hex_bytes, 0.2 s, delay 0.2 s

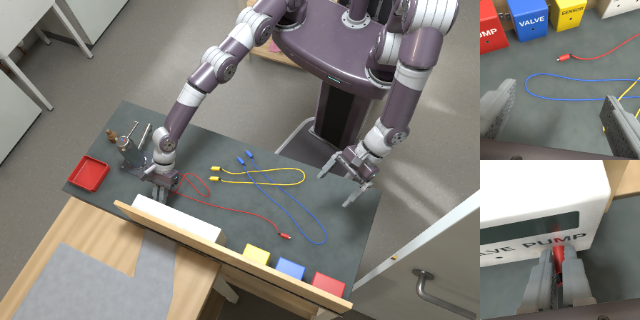R -369 1106 414, -25 78 -57, -91 1 41, 12. L 174 960 379, -55 75 -38, -56 0 83, 94. Base. Camera 1163, -8 89 44, 100 9 0

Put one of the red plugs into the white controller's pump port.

7F07FD814800800800FFF8027FB807800800800000800800800
